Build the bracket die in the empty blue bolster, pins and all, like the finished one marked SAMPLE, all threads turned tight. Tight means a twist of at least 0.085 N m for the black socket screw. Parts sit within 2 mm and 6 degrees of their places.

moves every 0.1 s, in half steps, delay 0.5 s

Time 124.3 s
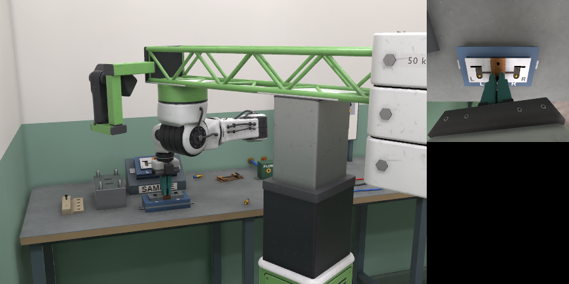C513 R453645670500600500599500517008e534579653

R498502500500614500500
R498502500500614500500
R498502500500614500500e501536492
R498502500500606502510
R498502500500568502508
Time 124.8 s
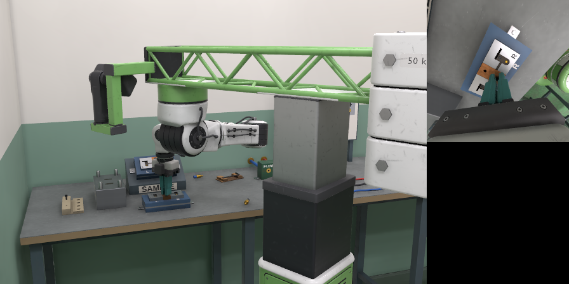C513 R453645670500600500571500430008e534585652

R498502500500526500500
hold
R500500500500492500500
R500498500500452500500
R500498500500410500500
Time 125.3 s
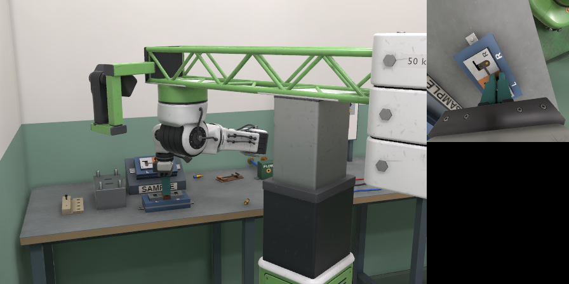C513 R453645670500600500488500401015e534592650

R500500500500390500500
R500500498500386500500
R500498500500384502500
R500500500500384500500
R502500500500384500500
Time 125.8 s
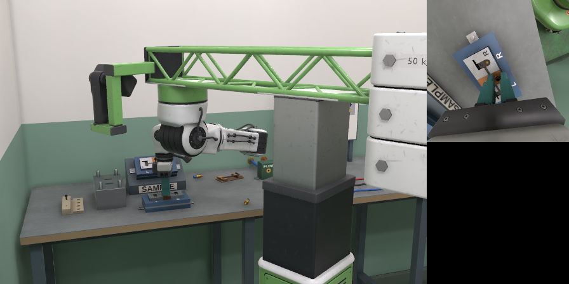C513 R453645670500600500531500405016e533589651

R500500500500384500500e502484502
R500498500500384500500
R500498500500384500500
R500498500500384500500
R500500500500384500500
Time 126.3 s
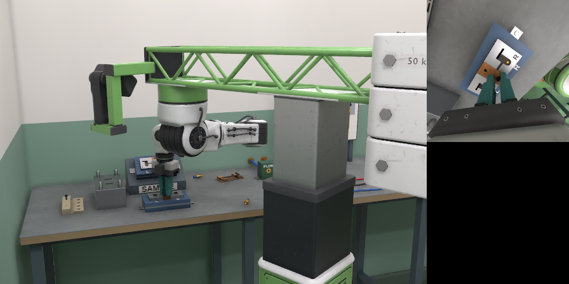C513 R453646670500600500596500471016e534582652

R500500500500384500500e504488501
R500500498500384500500
R500500498500386500500
R500498500500386500500
R500498500500384500500
